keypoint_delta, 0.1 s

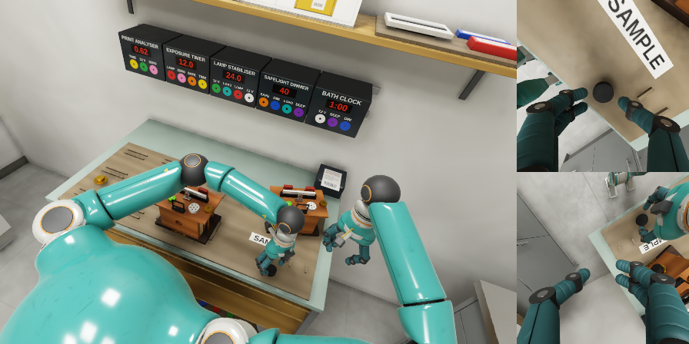R 298 597 365, 0 100 0, -68 0 74, 36, tips 0 -27 146, 12 26 147, -12 26 147. L 149 771 408, -2 100 -1, 90 2 43, 43, tips 0 30 145, 12 -29 146, -12 -29 147. Base. Camera 823, 9 68 73, 99 -13 0

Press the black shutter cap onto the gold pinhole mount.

R500500500503500497497500504t500500500i500500500m500500500 L500500501496499498504499502t500501500i500500500m500500500 B500500500
